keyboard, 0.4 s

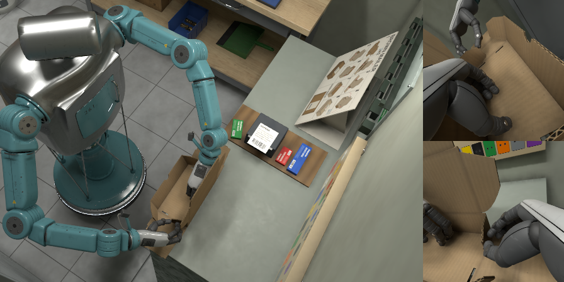R -36 1323 390, 40 58 71, 87 0 -49, 16, tips 17 44 118, 20 71 125, 4 80 124. L 50 1341 524, 4 100 -1, 40 -1 92, 44, tips 15 -17 124, 21 -76 125, 4 -76 125. Base. Camera 2209, 7 88 47, 100 -8 0

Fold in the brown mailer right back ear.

R> r2 z55 thumb -3 -43 8 index 2 35 1 middle 0 15 2 L> z10 index 1 -1 1
